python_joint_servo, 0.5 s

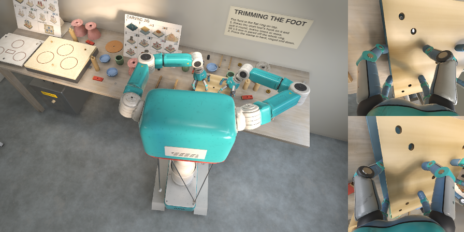R joints 58 72 -63 120 89 -62 22, 401 -223 102, 6 37 -93, 80 54 26, 91, tips 0 -55 123, 49 0 123, 0 49 123, -57 0 123. L joints 84 17 -74 82 -94 74 25, 430 -73 108, -2 -24 -97, 57 -80 18, 91, tips 0 52 123, 52 0 123, 0 -52 123, -52 0 124. Torso joints 403. Base. Camera -519 10 1256, 51 5 -86, 10 -99 0
right.servo_j([1.010, 1.251, -1.099, 2.101, 1.557, -1.090, 0.387])
right.gripper.move(0.091)
right.move_thumb(0.000, -0.055, 0.123)
right.move_index(0.049, 0.000, 0.123)
right.move_middle(0.000, 0.049, 0.123)
right.move_ring(-0.057, 0.000, 0.123)
left.servo_j([1.469, 0.296, -1.299, 1.428, -1.640, 1.289, 0.435])
left.gripper.move(0.091)
left.move_thumb(0.000, 0.052, 0.123)
left.move_index(0.052, 0.000, 0.123)
left.move_middle(0.000, -0.052, 0.123)
left.move_ring(-0.052, 0.000, 0.124)
torso.move(0.403)
base.move(0.000, 0.000, 0.000)

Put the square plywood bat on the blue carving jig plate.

right.servo_j([1.011, 1.228, -1.111, 2.096, 1.536, -1.092, 0.406])
right.gripper.move(0.076)
right.move_thumb(0.000, -0.050, 0.124)
right.move_index(0.049, 0.000, 0.124)
right.move_ring(-0.052, 0.000, 0.124)
left.servo_j([1.461, 0.284, -1.302, 1.418, -1.645, 1.272, 0.440])
left.gripper.move(0.075)
left.move_index(0.049, 0.000, 0.123)
left.move_middle(0.000, -0.034, 0.122)
left.move_ring(-0.051, 0.000, 0.123)
